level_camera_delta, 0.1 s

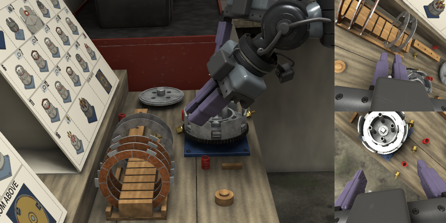R 134 317 996, -23 94 -25, -73 0 68, 94. L 34 341 779, -64 74 19, -16 -38 91, 12. Base. Camera 468, -2 40 92, 100 5 0

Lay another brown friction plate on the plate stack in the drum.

R500500500 L485494483486507495500
